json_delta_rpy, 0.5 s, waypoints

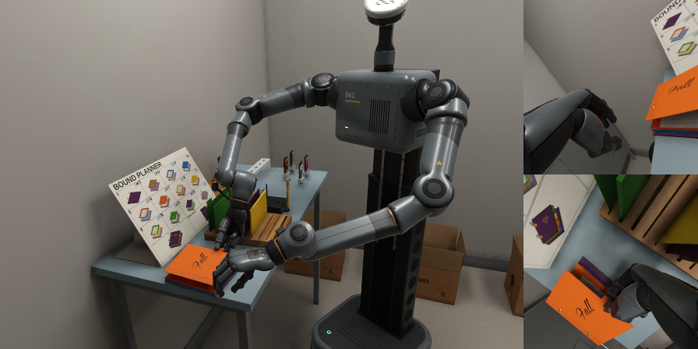R 648 -146 62, 85 39 -36, -29 -24 -93, 0, tips 17 43 123, 24 55 124, 6 53 124, -14 43 56. L 733 39 78, 42 -28 -86, -81 32 -50, 26, tips 17 -26 124, 25 -68 125, 6 -68 125, -14 -68 121. Base. Camera 1095 661 639, -58 -74 -35, -77 63 -5

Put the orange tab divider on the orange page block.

{"right": {"position": {"x": 4.3, "y": 1.6, "z": -0.7}, "rotation": {"roll": -3.1, "pitch": 6.4, "yaw": -0.2}, "thumb": {"thumb_x": 6.9, "thumb_y": 36.0, "thumb_z": -21.0}, "index": {"index_x": -2.0, "index_y": -23.0, "index_z": -12.0}, "middle": {"middle_x": 0.0, "middle_y": -19.0, "middle_z": -11.9}, "ring": {"ring_x": 0.1, "ring_y": 0.1, "ring_z": 0.0}}, "left": {"position": {"x": 0.9, "y": 0.9, "z": -0.3}, "grip": 0.26, "thumb": {"thumb_x": -0.1, "thumb_y": -0.1, "thumb_z": 0.0}, "index": {"index_x": -0.2, "index_y": -0.2, "index_z": 0.0}, "middle": {"middle_x": 0.0, "middle_y": -0.2, "middle_z": 0.1}, "ring": {"ring_x": -0.2, "ring_y": -0.2, "ring_z": 0.0}}}
